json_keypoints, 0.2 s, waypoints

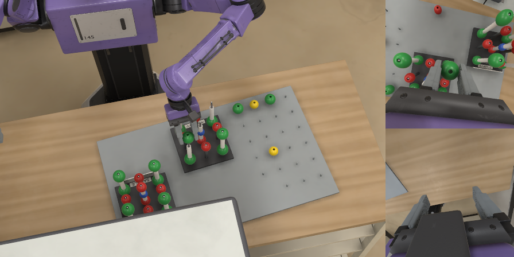R 528 -363 1089, 0 0 -100, 0 -100 0, 94. L 556 223 995, 42 7 -91, 17 -98 1, 36. Base. Camera 1349 203 2542, -47 2 -88, 12 99 -4
{"right": {"points": [527.9, -363.2, 1209.2, 527.9, -306.2, 1089.2, 527.9, -420.2, 1089.2]}, "left": {"points": [506.5, 215.2, 1103.4, 561.2, 195.8, 994.8, 551.6, 250.8, 994.5]}, "base": [0.0, 0.0, 0.000]}

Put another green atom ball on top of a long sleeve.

{"right": {"points": [528.0, -363.3, 1209.0, 528.0, -306.3, 1089.1, 528.0, -420.3, 1089.0]}, "left": {"points": [507.9, 214.8, 1101.3, 562.0, 199.5, 992.6, 553.8, 246.3, 992.3]}, "base": [0.1, -0.1, 0.000]}
